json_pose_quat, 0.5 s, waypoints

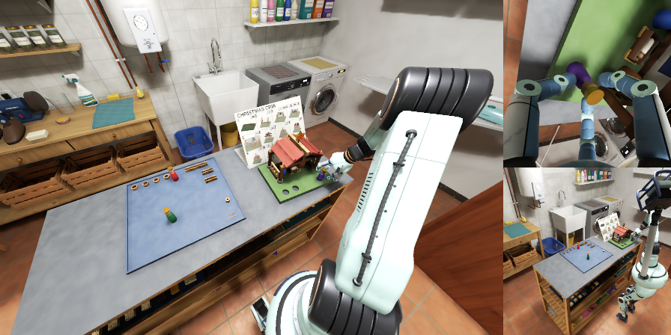R 342 -393 83, 41 12 -91, 91 -10 40, 33, tips 0 -25 146, 22 13 146, -20 12 146. Base. Camera 41 171 684, 60 -33 -73, -48 -87 0
{"arm": {"position": [0.342, -0.393, 0.083], "rotation": [0.096, 0.716, 0.664, 0.194], "gripper": 0.033, "thumb": [0.000, -0.025, 0.146], "index": [0.022, 0.013, 0.146], "middle": [-0.020, 0.012, 0.146]}, "base": [0.000, 0.000, 0.000]}

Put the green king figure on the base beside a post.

{"arm": {"position": [0.344, -0.385, 0.137], "thumb": [0.000, -0.024, 0.146], "index": [0.021, 0.013, 0.146], "middle": [-0.022, 0.012, 0.146]}}
